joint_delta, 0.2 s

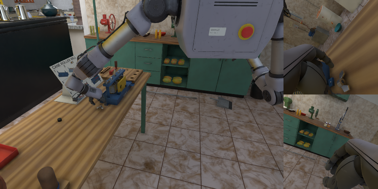R joints -8 17 135 0 -72 40, 458 -328 321, 38 14 -92, 87 -41 29, 14, tips 15 32 124, 22 61 125, 5 61 125, -11 40 66, -27 38 60. L joints -3 50 56 107 -75 -143, 319 547 45, 41 -8 -91, -1 100 -9, 40, tips 15 -9 124, 24 -84 126, 5 -44 74, -11 -40 66, -27 -37 59. Torso joints 562. Base. Camera -647 264 645, 88 0 -48, 1 -100 1

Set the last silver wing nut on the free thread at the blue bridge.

R500501500501500500500t500500500i500500500r500500500l500500499 L547469430463484467494t500497500i500502500m500500500r500500500l500500500 B500500500
